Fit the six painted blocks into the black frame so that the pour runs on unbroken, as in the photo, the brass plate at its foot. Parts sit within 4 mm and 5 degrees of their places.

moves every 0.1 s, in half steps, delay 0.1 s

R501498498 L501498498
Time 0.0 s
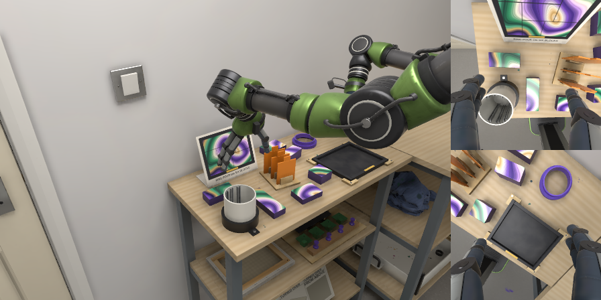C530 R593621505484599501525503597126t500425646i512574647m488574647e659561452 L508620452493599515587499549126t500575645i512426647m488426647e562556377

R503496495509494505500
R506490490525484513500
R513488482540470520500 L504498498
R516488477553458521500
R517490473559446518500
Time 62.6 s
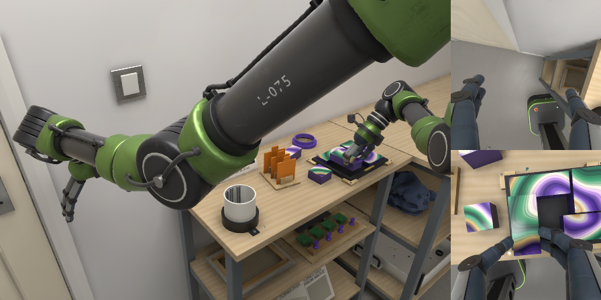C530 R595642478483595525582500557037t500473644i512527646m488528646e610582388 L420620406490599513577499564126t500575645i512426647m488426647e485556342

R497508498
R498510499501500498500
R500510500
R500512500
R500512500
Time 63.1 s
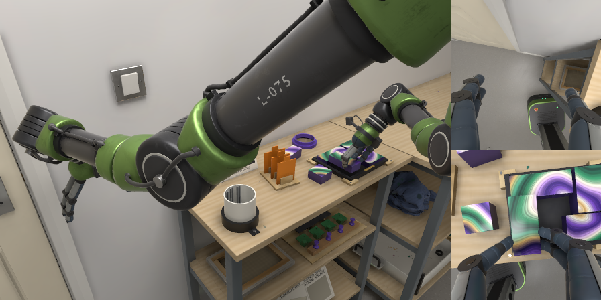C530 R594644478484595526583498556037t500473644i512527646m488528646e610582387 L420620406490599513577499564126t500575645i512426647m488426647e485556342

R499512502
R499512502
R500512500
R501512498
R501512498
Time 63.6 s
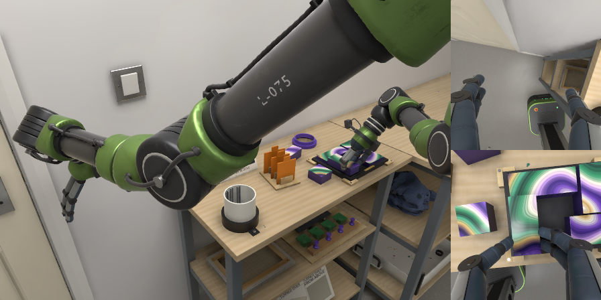C530 R594647478484595526583498556037t500473644i512527646m488528646e611582388 L420620406490599513577499564126t500575645i512426647m488426647e485556342

R499512497
R500512496
hold
R500504496
hold
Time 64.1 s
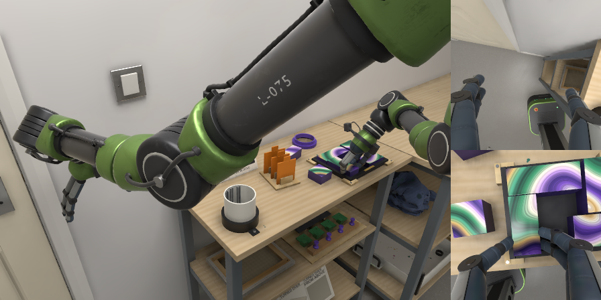C530 R594649478484595527583498556037t500473644i512528646m488528646e611582388 L420620406490599513577499564126t500575645i512426647m488426647e485556342

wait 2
Rt500516496i500485496m500485496
Rt500501500i500499500m500499500
Rt500499500i500501500m500501500
Rt500497500i500502500m500502500
Rt500496500i500503500m500503500
hold
Rt500497500i500502500m500502500
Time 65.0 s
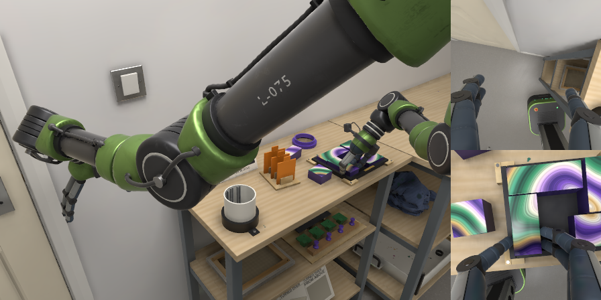C530 R594650478484595527583498556043t500471644i512531646m488531646e611582388 L420620406490599513577499564126t500575645i512426647m488426647e485555342

hold
R500482500500502500500t500499500
R498454499500506500500t500498501
R486442496501522503500t500491501i500508500m500508500
R472452492500546507500t500491501
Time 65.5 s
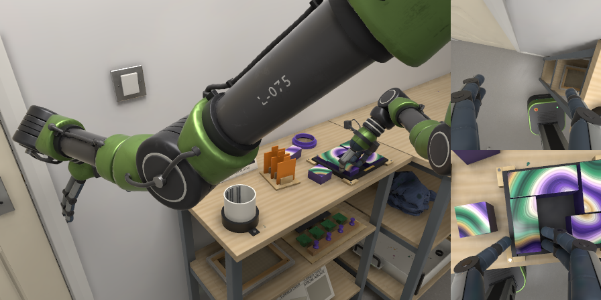C530 R593647478484595527583498555048t500467645i512533646m488533646e610582387 L420620406490599513577499564126t500575645i512426647m488426647e485556342

R456468492498568515500
R448476494494582522500
R445478497490586527500t500498500
R443482500486588531500t500499500
R445488501481586531500
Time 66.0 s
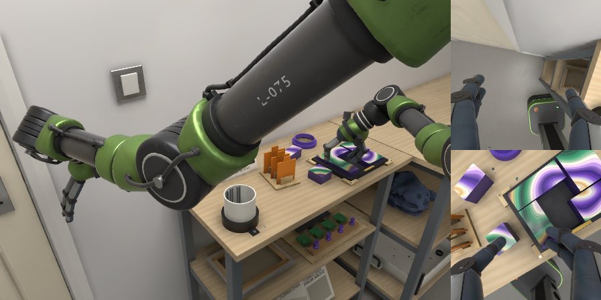C530 R583639477489595529599511504065t500458646i512540646m488540646e611580376 L420620406490599513577499564126t500575645i512426647m488426647e485556342

R450494502478584529500
R456498499477578521500
R464500494476570513500
R469500493476560504500
R475500491475552499500
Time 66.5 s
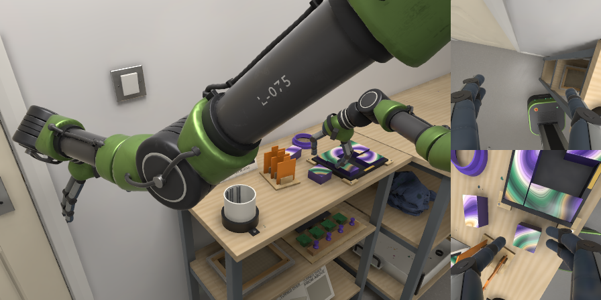C530 R573638477489598519582520446065t500458646i512540646m488540646e616579373 L420620406490599513577499564126t500575645i512426647m488426647e485555342

R481504493475544494500
R485508493475536491500
R489508495479526492500
hold
hold
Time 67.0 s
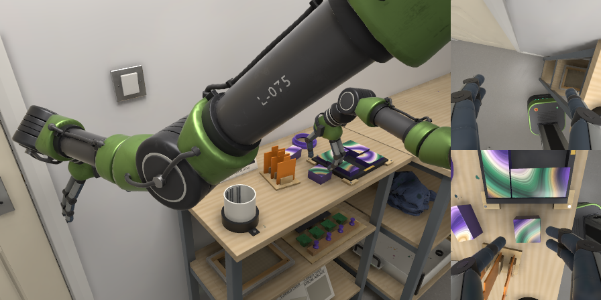C530 R570640475497600504563505423065t500458646i512540646m488540646e617581379 L420620406490599513577499564126t500575645i512426647m488426647e485555342

R502500497498502499500
hold
hold
hold
hold
R501518498
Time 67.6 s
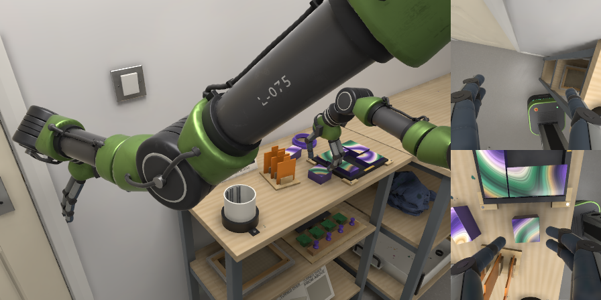C530 R570640475498600502562503421065t500458646i512540646m488540646e617581380 L420620406490599513577499564126t500575645i512426647m488426647e485556342

R501534498502502501500
R501546498
R501544498
R501536498500500500500
R501526498
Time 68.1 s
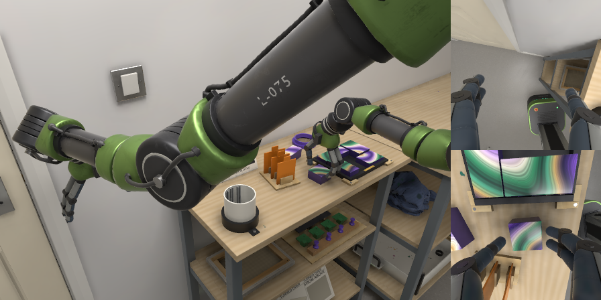C530 R569648475498600503561504421065t500458646i512540646m488540646e617581381 L420620406490599513577499564126t500575645i512426647m488426647e485556342

hold
R503506499
hold
Rt500504500i500496500m500496500
Rt500512500i500489500m500489500
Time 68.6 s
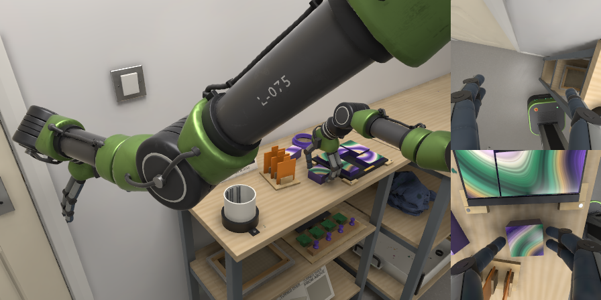C530 R570650475498600503561504421065t500458646i512540646m488540646e616581381 L420620406490599513577499564126t500575645i512426647m488426647e485556342

R501498498t500509499i500493500m500493500
Rt500502500i500498500m500498500
Rt500506499i500496500m500496500
Rt500520495i500485497m500485497
Rt500532488i500475493m500475493
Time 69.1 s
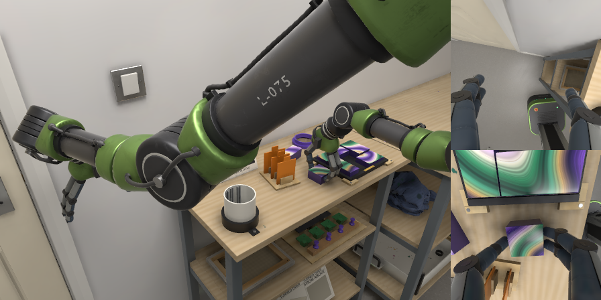C530 R570650475498600503561504421051t500466645i512534647m488534647e616581381 L420620406490599513577499564126t500575645i512426647m488426647e485556342

Rt500535486i500472492m500472492
Ri500471491m500471491
Rt500532487
Rt500531488
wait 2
R504470500503500502500
R509442505509500505500
R527424521521500515500
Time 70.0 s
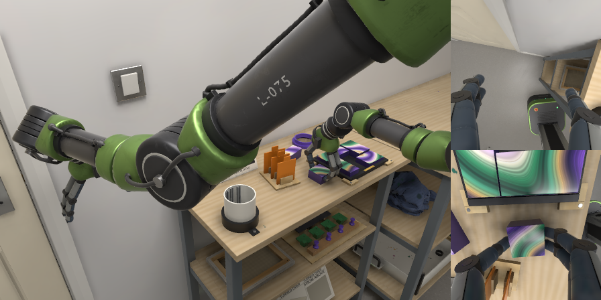C530 R570649475498600503561504421047t500469644i512533646m488533646e616581381 L420620406490599513577499564126t500575645i512426647m488426647e485556342

R546426535531498522500
R576442549535498524500
R596458550531500519500
R616476541524504507500
R623488529512506496500
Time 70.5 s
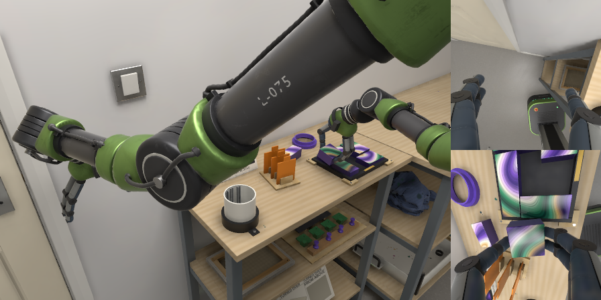C530 R580635483484596522560527425047t500469644i512533646m488533646e615579372 L420620405490599513577499564126t500575645i512426647m488426647e485556342

R608502515489508484500
R585514510467508477500
R557530507457508478500
R536538506461506483500
R520532503474504489500
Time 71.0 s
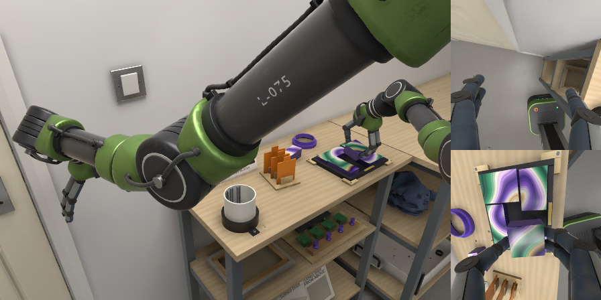C530 R601636487493599514558516420047t500469644i512533646m488533646e610581379 L420620406490599513577499564126t500575645i512426647m488426647e485555342

Rt500530489
hold
hold
hold
hold
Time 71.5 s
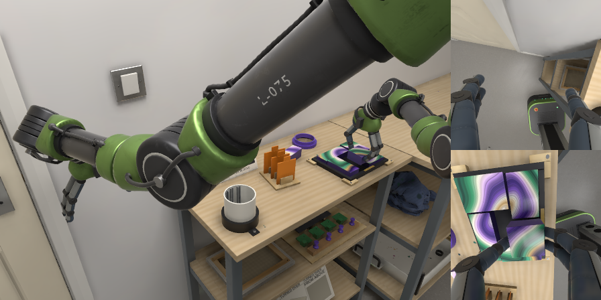C530 R604641487498600503557503418047t500469644i512533646m488533646e610581385 L420620406490599513577499564126t500575645i512426647m488426647e485556342

hold
R500500500
R500504500498502499500
R498508499
R501510498499502497500
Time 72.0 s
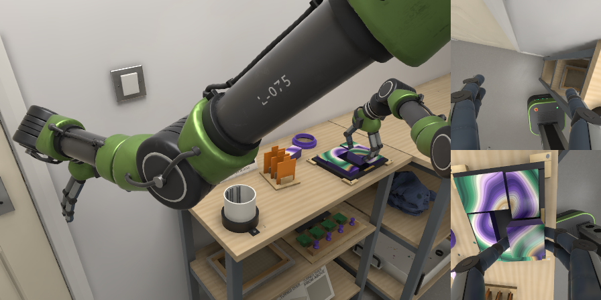C530 R604641487499600502557503418047t500469644i512533646m488533646e611581385 L420620406490599513577499564126t500575645i512426647m488426647e485556342

R501512498
R499512497
R498512496
R498512496
R499512497
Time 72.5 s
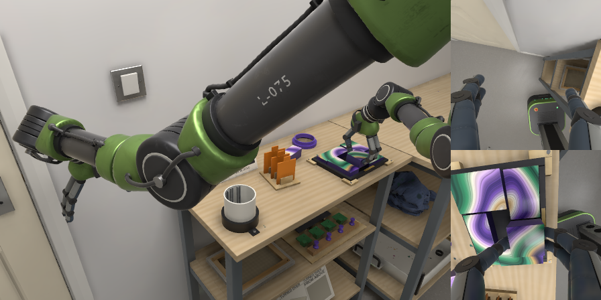C530 R603644487500600502556502417047t500469644i512533646m488533646e611581385 L420620406490599513577499564126t500575645i512426647m488426647e485556342

R501512498
R501512498
R501512498
R501510498
R502510497
